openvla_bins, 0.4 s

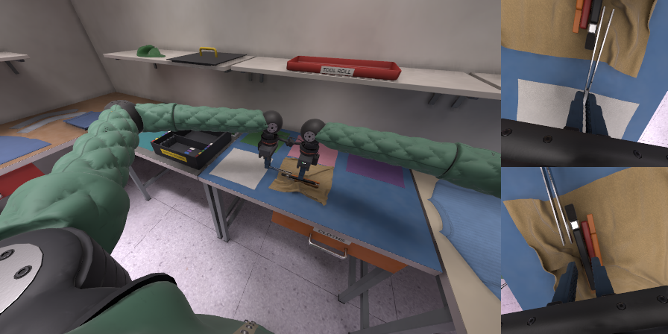R 222 33 723, 0 76 65, 43 -59 68, 23. L 78 -9 761, 1 75 66, -44 59 -68, 6. Base. Camera 1309, 0 -75 -66

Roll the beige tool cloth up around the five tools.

122 133 138 128 126 126 46 128 128 128 128 128 128 12 128 128 128
